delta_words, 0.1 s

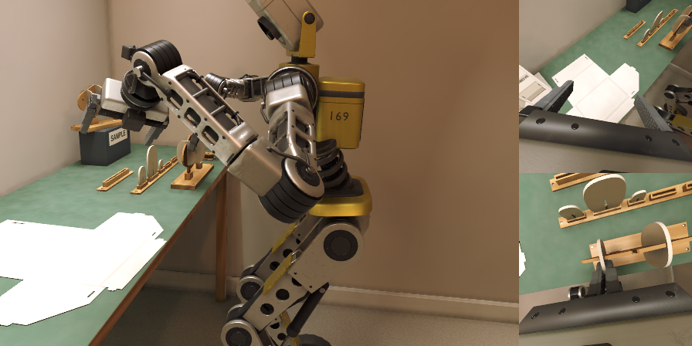R -202 313 1363, -34 94 4, 13 0 99, 4. L -264 167 826, -50 65 57, 85 27 45, 110. Base. Camera 443, 1 28 96, 100 -4 0

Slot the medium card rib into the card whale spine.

R down 6 tipaway 0 close 4 B500500500
